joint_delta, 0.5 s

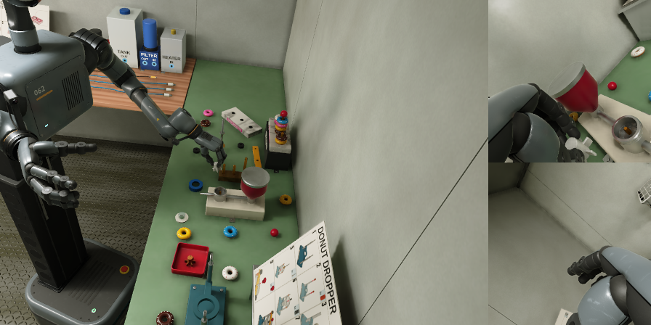R joints -15 69 49 144 -143 66 -42, 488 -322 663, 93 37 -3, 37 -93 1, 96, tips 17 -13 122, 29 106 123, 6 107 125, -18 107 121. L joints -15 46 -21 115 -8 -42 54, 508 320 178, 28 6 -96, -96 -6 -28, 9, tips 17 -33 123, 25 -60 124, 6 -56 124, -14 -43 56. Torso joints 834. Base. Camera 912 -717 1171, -20 73 -66, 92 36 12

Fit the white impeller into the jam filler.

R499499502502501501499500 L723507377391751389398491t502486496i499507498m500507496r500500500 B500500500
